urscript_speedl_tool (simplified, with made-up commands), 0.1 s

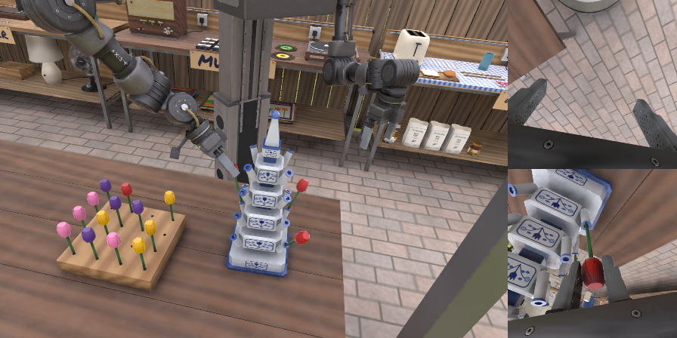R -25 502 674, 64 75 -16, -32 44 84, 26. L 410 468 830, 0 100 0, 82 0 58, 110. Camera 691, 4 59 81, 100 -7 0

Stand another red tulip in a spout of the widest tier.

right: speedl(in_tool([0.019, 0.000, 0.041, 0.00, 0.00, 0.00]), a=5)
right: rq_move(209)
left: speedl(in_tool([0.000, 0.000, 0.000, 0.00, 0.00, 0.00]), a=5)
left: rq_move(0)
